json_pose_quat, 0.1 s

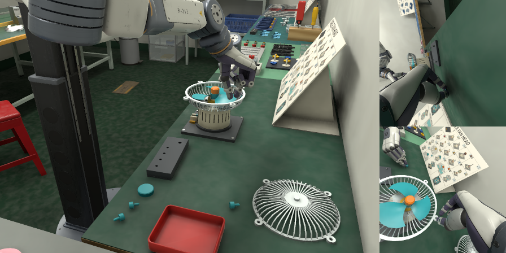R 495 -66 145, 0 -1 -100, 71 71 -1, 0, tips 15 38 125, 16 56 126, 6 43 74, -10 40 66, -21 39 59. L 460 246 13, 67 -39 -63, 54 84 5, 0, tips 15 -37 125, 16 -54 126, 6 -44 68, -10 -41 60, -21 -40 54. Base. Camera 628 -820 459, -28 83 -48, 95 32 0
{"right": {"position": [0.495, -0.066, 0.145], "rotation": [0.001, 0.382, 0.924, -0.004], "gripper": 0.000, "thumb": [0.015, 0.038, 0.125], "index": [0.016, 0.056, 0.126], "middle": [0.006, 0.043, 0.074], "ring": [-0.010, 0.040, 0.066], "little": [-0.021, 0.039, 0.059]}, "left": {"position": [0.460, 0.246, 0.013], "rotation": [0.417, 0.265, 0.864, -0.099], "gripper": 0.000, "thumb": [0.015, -0.037, 0.125], "index": [0.016, -0.054, 0.126], "middle": [0.006, -0.044, 0.068], "ring": [-0.010, -0.041, 0.060], "little": [-0.021, -0.040, 0.054]}, "base": [0.000, 0.000, 0.000]}

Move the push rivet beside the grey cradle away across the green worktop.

{"right": {"thumb": [0.015, 0.037, 0.124], "little": [-0.022, 0.039, 0.059]}, "left": {"gripper": 0.004, "thumb": [0.015, -0.031, 0.124], "index": [0.016, -0.062, 0.126], "middle": [0.006, -0.044, 0.069], "little": [-0.021, -0.040, 0.055]}}
